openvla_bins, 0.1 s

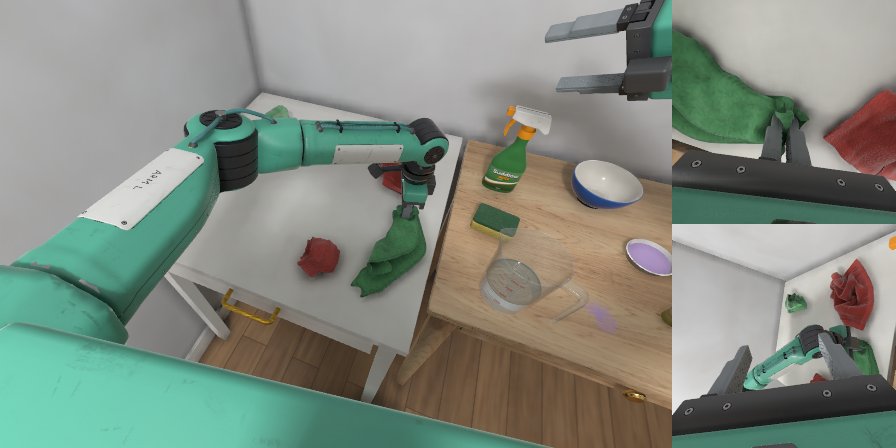R 309 -222 429, -61 -27 75, 62 43 66, 80. L 172 -32 778, 0 61 79, 10 -79 61, 6. Base. Head 12 52. Camera 1374, 0 -61 -79

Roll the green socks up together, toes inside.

128 128 128 128 128 128 186 124 120 117 128 132 134 11 128 128 128 128 128
